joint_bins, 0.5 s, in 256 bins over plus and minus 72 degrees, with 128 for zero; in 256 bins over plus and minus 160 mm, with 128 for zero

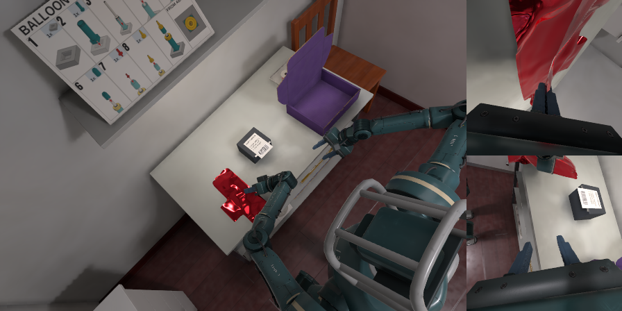R joints 61 87 -86 122 84 -29 -67, 410 -291 111, 46 45 -76, 85 0 52, 50. L joints 66 -8 -104 60 23 -99 60, 553 22 44, 63 56 -54, 3 68 74, 2. Torso joints 382. Base. Camera 140 194 1247, 43 -19 -88, -70 -68 -20

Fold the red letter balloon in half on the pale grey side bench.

128 128 128 128 128 128 128 115 125 125 127 121 126 131 128 0 128 128 128 128
